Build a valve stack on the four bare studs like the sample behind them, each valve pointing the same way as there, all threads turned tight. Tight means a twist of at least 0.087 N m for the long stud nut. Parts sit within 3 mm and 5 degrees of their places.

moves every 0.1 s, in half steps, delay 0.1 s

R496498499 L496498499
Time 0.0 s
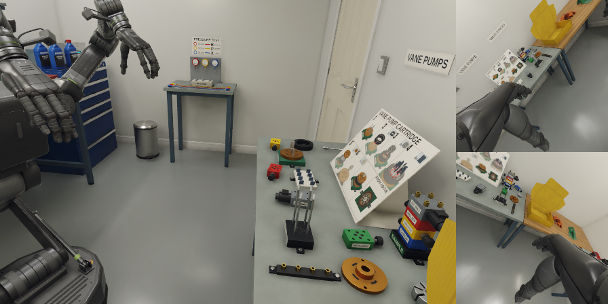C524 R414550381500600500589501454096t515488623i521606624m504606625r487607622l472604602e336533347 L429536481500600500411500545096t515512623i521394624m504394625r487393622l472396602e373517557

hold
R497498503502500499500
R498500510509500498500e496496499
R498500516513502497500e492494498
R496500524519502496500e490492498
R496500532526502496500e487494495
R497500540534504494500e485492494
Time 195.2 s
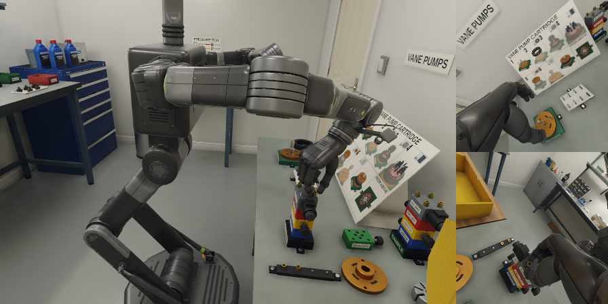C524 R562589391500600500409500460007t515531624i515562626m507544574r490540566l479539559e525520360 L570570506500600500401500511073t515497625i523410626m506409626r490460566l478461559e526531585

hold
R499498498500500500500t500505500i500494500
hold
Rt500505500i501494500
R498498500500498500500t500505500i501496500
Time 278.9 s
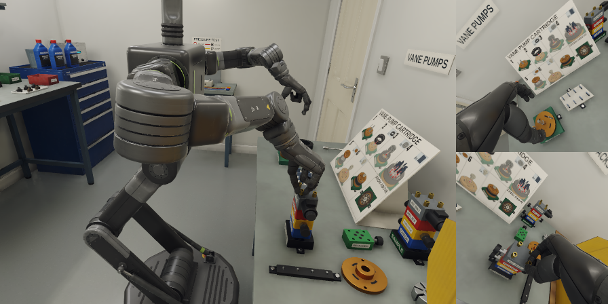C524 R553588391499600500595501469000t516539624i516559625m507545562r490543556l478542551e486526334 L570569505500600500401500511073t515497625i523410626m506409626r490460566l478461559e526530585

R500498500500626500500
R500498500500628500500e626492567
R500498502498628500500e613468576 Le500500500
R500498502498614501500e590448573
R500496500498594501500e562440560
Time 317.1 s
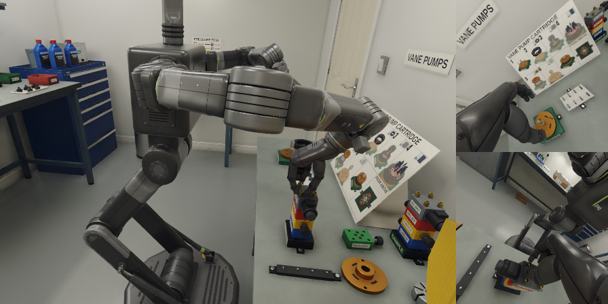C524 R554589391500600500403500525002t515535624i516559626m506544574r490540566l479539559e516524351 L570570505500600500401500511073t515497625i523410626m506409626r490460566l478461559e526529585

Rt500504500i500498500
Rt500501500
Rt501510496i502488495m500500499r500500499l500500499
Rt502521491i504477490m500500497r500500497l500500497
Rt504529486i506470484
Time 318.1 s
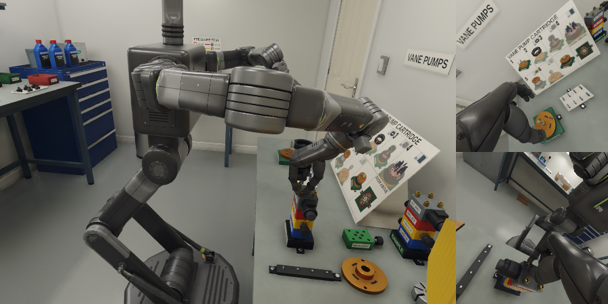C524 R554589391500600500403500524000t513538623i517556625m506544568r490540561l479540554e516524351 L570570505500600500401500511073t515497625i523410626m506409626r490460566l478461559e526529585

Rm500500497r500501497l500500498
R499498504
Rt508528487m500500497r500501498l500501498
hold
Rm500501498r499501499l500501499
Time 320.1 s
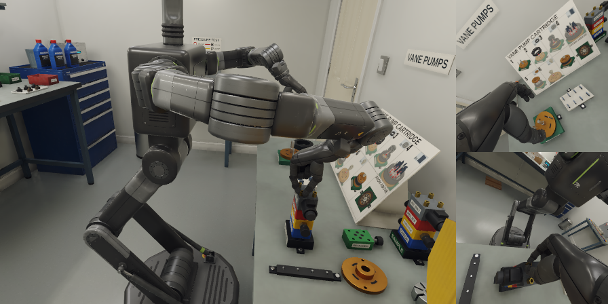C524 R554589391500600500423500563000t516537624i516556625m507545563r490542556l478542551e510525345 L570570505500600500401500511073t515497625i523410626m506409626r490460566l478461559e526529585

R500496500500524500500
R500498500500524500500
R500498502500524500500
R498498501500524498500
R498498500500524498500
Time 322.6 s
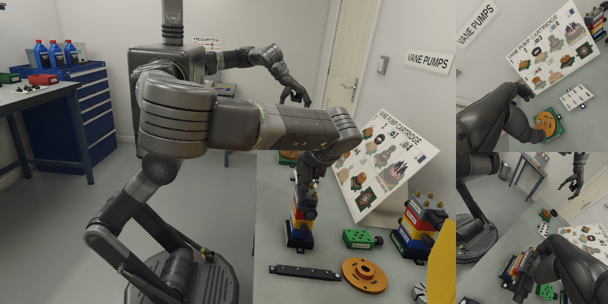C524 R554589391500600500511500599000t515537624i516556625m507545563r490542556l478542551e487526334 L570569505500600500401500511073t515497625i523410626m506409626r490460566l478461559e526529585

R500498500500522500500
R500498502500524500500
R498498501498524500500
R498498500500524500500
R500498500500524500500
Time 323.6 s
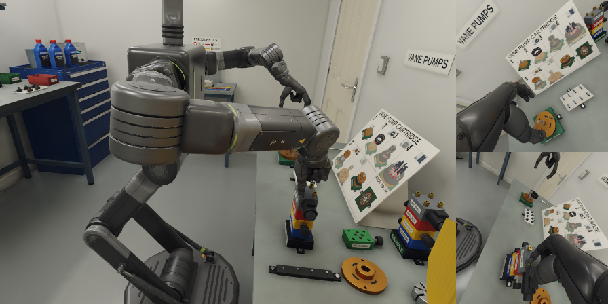C524 R554589391500600500547500588000t515537624i516556625m507545563r490542556l478542551e479527332 L570569505500600500401500511073t515497625i523410626m506409626r490460566l478461559e526529585

R500498500500524500500
R500496500500524500500
R500498500500524500500
R500498500498524500500
R498498500500524500500t508529486i505473486r500501500
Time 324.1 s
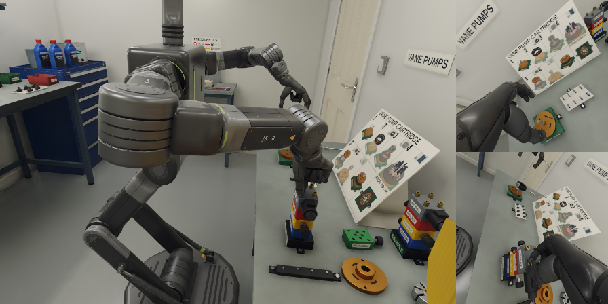C524 R554589391500600500565500576000t514537624i517556625m507545563r490542556l478542551e475528331 L570569505500600500401500511073t515497625i523410626m506409626r490460566l478461559e526529585

R500498500500524500500
R500498500500524500500
R500496500498522500500
R500496500500514500500
hold
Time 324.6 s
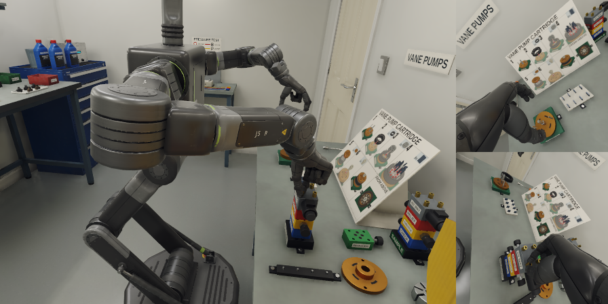C524 R554589391500600500577500564000t514537624i517556625m507545563r490543556l478542550e474528331 L570569505500600500401500511073t515497625i523410626m506409626r490460566l478461559e526529585

R500498500500502500500
hold
hold
hold
R500498500500506500500t510529486
R500496500500512500500
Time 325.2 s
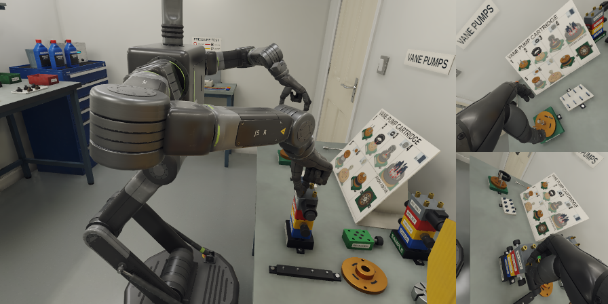C524 R554589391500600500578500563000t514537624i517556625m507545563r490543556l478542550e473529331 L570569505500600500401500511073t515497625i523410626m506409626r490460566l478461559e526529585

R500496500500516500500
R500496500500516500500e496496501
R500498500500512500500
hold
hold
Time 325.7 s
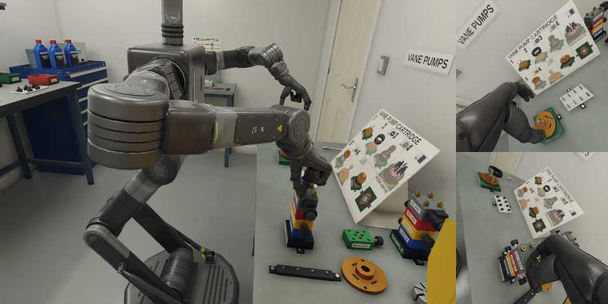C524 R554589391500600501584500554000t513537624i517556625m507545563r490543556l478542550e473528331 L570569505500600500401500511073t515497625i523410626m506409626r490460566l478461559e526529585

hold
Rt512530485
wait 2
R500498500498510500500
R500498500498516500500
R500496500500514500500
hold
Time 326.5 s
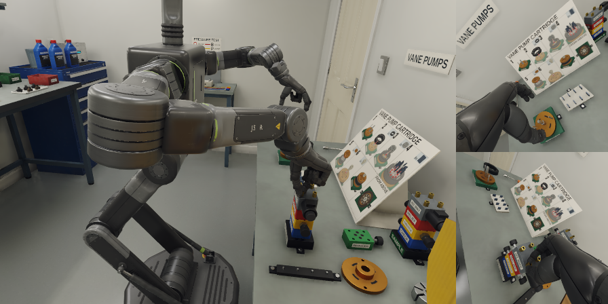C524 R554589391500600500586500550000t513537624i517556625m507545563r490543556l478542550e473528331 L570569505500600500401500511073t515497625i523410626m506409626r490460566l478461559e526529585

hold
hold
Rt514530485i505474487
hold
hold
Rt507516494i503486495
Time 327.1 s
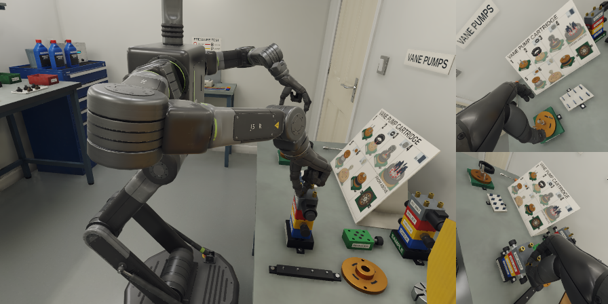C524 R554589391500600500588500548000t514537624i516556625m507545563r490543556l478542550e473528331 L570569505500600500401500511073t515497625i523410626m506409626r490460566l478461559e526529585

R498498501500500500500t499500500i501500500
R500498502500498500500t499499500i500501500
Rt499499500i499501500
R500498502t500498500i499501500
R498496501500496500500t501498500i500502500
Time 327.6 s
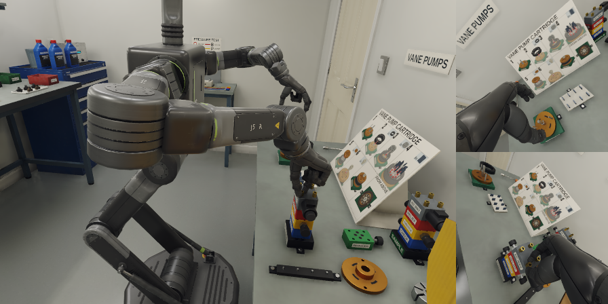C524 R554589391500600501587500549002t512534624i516558626m507545563r490543556l478542550e473528331 L570569505500600500401500511073t515497625i523410626m506409626r490460566l478461559e526529585

R498488501500482500500t501496500i499505500m500499504r500498503l500499503
R500480500500464500500t502497500r500497504
R503476503500440500500m500499508r500498506l501498506
R506476508500422500500r500500504l500499503
R511484513500408500500m500501504r500500503
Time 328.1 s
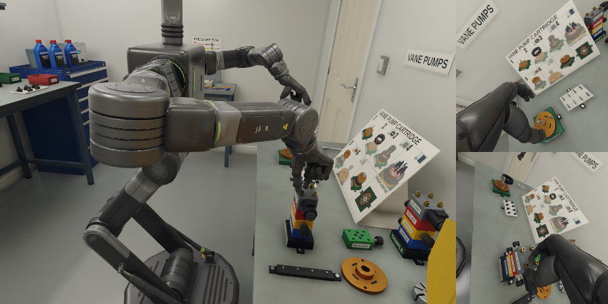C524 R554585392500600500565500576007t514531624i516563626m507543570r490540562l478540556e476527331 L570569505500600500401500511073t515497625i523410626m506409626r490460566l478461559e526529585

R516490518500400500500m500500502r500500502l500500502
R520496521500394500500m500500502r500500502
R521498524500392500500r500500502
R519500523500392500500m500500502r500500502l501500502e614494550
R519500523500392500500e609492559
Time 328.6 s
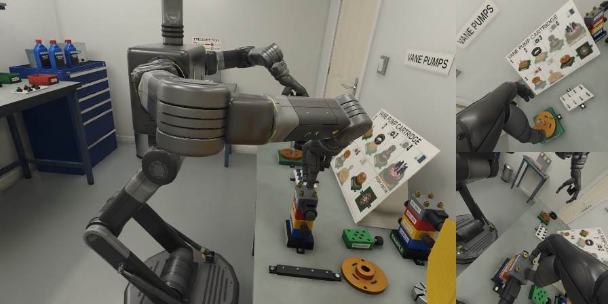C524 R559584396500600500485500599008t514531624i516563626m507543573r490540565l478540558e498526339 L570570505500600500401500511073t515497625i523410626m506409626r490460566l478461559e526529585

R518500521500392498500e606494566
R518500521500392498500l500499501e596498570
R512508517500402500500e584500569
R507518512498416500500e566494561
R503522505498438500500
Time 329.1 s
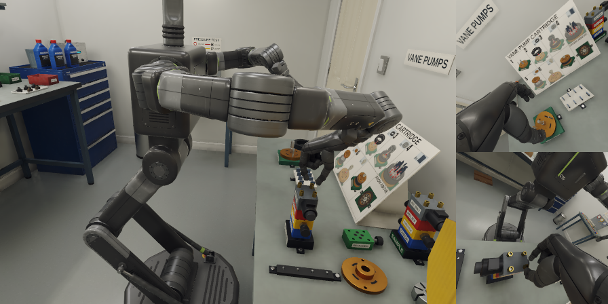C524 R563586401500600501417500556008t514531624i516563626m507543574r490540566l479539560e520525354 L571569506500600500401500511073t515497625i523410626m506409626r490460566l478461559e526529585

R500518500498462500500
R498508500500482500500
hold
R498500500
hold
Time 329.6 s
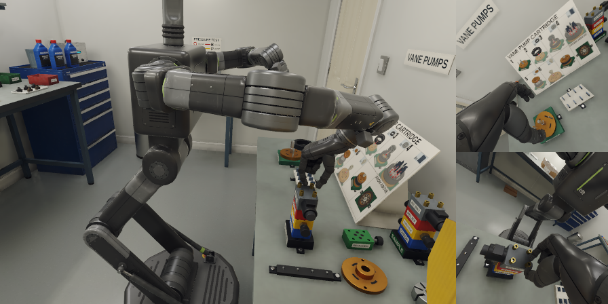C524 R563589401500600500408500540008t514531624i516563626m507543574r490540566l479539560e523525357 L570570506500600500401500511073t515497625i523410626m506409626r490460566l478461559e526529585

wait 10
R497500497
hold
hold
hold
R498498500500494500500t500502500i500496500
R498496500500490500500t500504500i500494500
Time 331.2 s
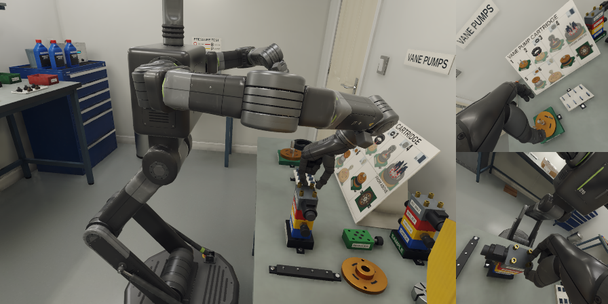C524 R563589400500600500408500540007t514531624i516563626m507543574r490540566l478539560e523525357 L570570506500600500401500511073t515497625i523410626m506409626r490460566l478461559e526529585

R500496500500488500500
R498496500500490500500t501504501i501494500
R498498500t500503500i500498499
Rt500504500i500499499
Rt501511496i502487495m500500499r500500499l500500499
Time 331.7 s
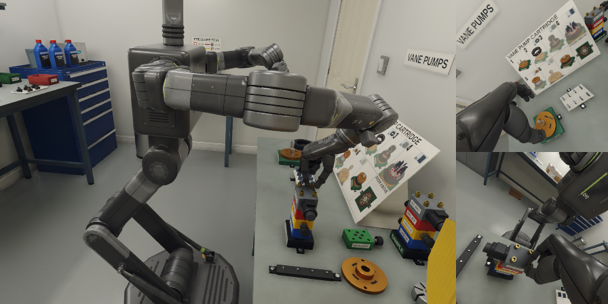C524 R563589400500600500406500533000t515535625i516558626m507543574r490540566l479539560e524525358 L570570506500600500401500511073t515497625i523410626m506409626r490460566l478461559e526529585

Rt503521491i505476490m500500497r500500497l501500497
Rt504529486i506468484
Rm500500497r500500497l501501497
Rm500500497r500500497l501501497
Rm500500497
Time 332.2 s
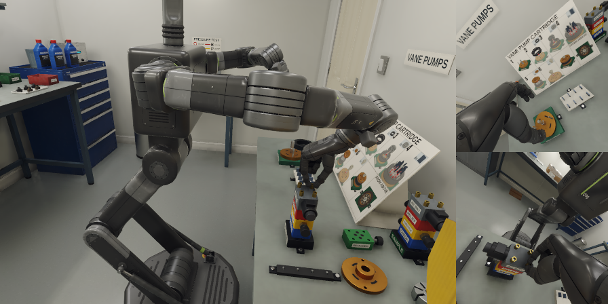C524 R563589400500600500406500533000t514537624i517555625m507544570r490540562l479540556e524526358 L570570506500600500401500511073t515497625i523410626m506409626r490460566l478461559e526529585

Rm500500497r500500497l500500498
R498498500498504500500
R498498500498512500500m500500497r500501497l500500498
R498498500500518498500
R498498500500522498500t505529486m500500497l500501498
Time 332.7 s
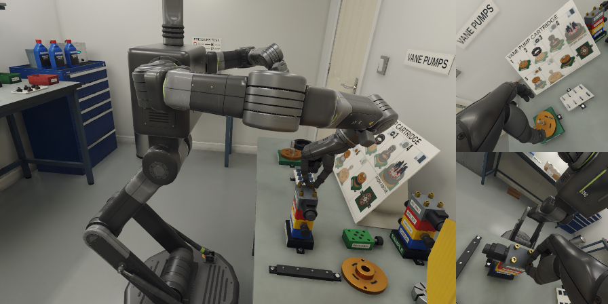C524 R563589400500600500408500539000t514537624i517555625m507544566r490541558l479540553e523526357 L570570506500600500401500511073t515497625i523410626m506409626r490460566l478461559e526529585

R498498500500524500500t506529486r499501498
R500498500500524500500
R500498500500524500500t507529486m500501498r499501499l500501499
R498498500500522498500e487496487
R498498500500524498500
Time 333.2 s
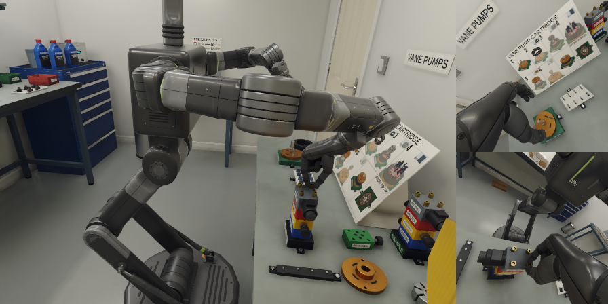C524 R563589400500600500416500555000t514537624i517556625m507544563r490542556l478541551e521526355 L570570506500600500401500511073t515497625i523410626m506409626r490460566l478461559e526529585

R498498500500524498500
R498498500500524500500
R498498500500522500500
R498498500500522500500
R498498500500522500500
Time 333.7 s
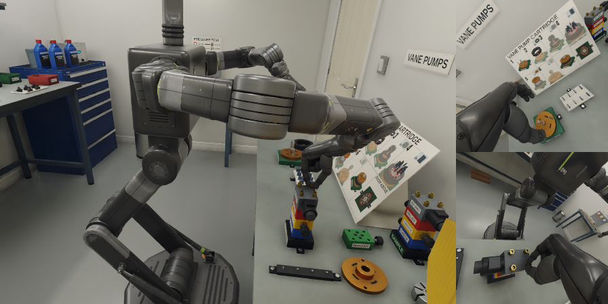C524 R563589400500600500429500571000t514537624i517556625m507545562r490542556l478541551e517526351 L570570506500600500401500511073t515497625i523410626m506409626r490460566l478461559e526529585

R498498500500524500500e483496486
R498498500500524498500t508529486i505471485r500501500
R498498500500524498500
R498498500500524500500
R498498500500524500500
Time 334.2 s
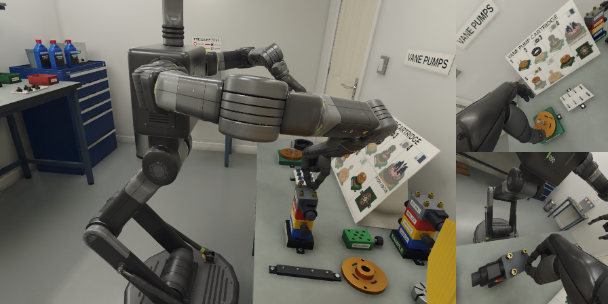C524 R563589400500600500445500583000t514537624i517556625m507545562r490543556l478541551e513526348 L570570506500600500401500511073t515497625i523410626m506409626r490460566l478461559e526530585

R498498500500522500500
R498498500500522498500
R498498500500522500500
R499498498500524500500e480490487
R498498500500524500500
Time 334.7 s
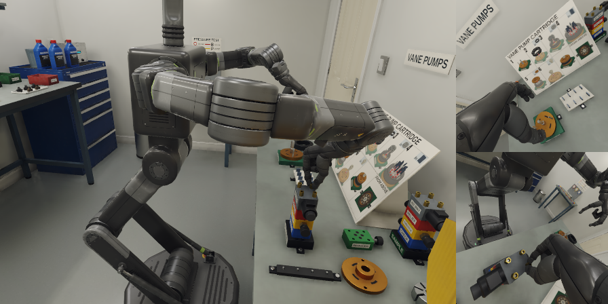C524 R563589400500600500461500592000t514537624i516556626m507545562r490543556l478541551e509526345 L570570506500600500401500511073t515497625i523410626m506409626r490460566l478461559e526529585

R498498500500524498500
R498498500500524498500
R498498500500524500500
R498498500500524500500
R498498500500524500500
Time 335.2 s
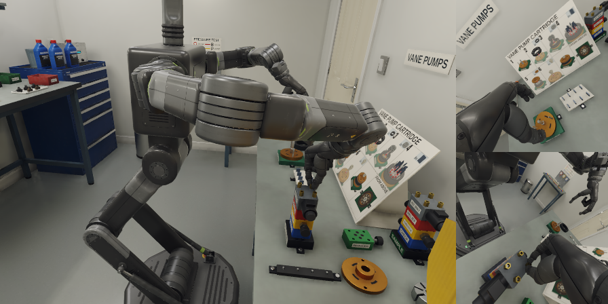C524 R563589400500600500480500598000t513537624i517556626m507545562r490543556l478541551e505525342 L570570505500600500401500511073t515497625i523410626m506409626r490460566l478461559e526529585

R498498500500524498500t510529486
R500498500500522500500
R500498500500522500500
R498498500498524500500
R498498500499524498500
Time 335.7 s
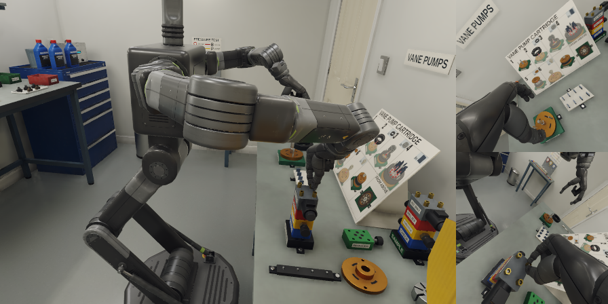C524 R563589400500600500499500600000t514537624i517556626m507545562r490543556l478541551e501526340 L570570505500600500401500511073t515497625i523410626m506409626r490460566l478461559e526529585

R498498500500524500500
R499498498500524500500
R499498498500524500500e481492493
R498498500500524500500
R498498500500524500500
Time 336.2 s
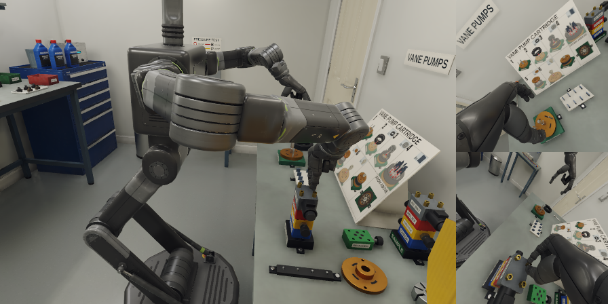C524 R563589400500600500516500599000t513537624i517556626m507545562r490543556l478541551e498525338 L570569506500600500401500511073t515497625i523410626m506409626r490460566l478461559e526529585

R499498498500524500500
R500498498499524498500t512529486
R500498498499524498500
R500498498500524500500
R500498498500524500500
